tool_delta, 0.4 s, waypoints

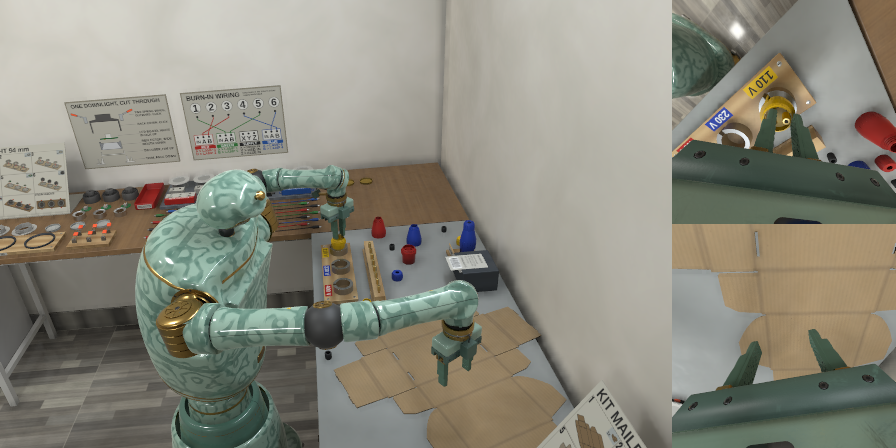R 213 935 928, 0 100 0, 81 0 58, 66. L -51 963 1624, 0 100 0, 75 0 66, 21. Base. Camera 1045, -3 49 87, 100 6 0

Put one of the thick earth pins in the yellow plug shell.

R500500500 L493500476500500506501 B500500500
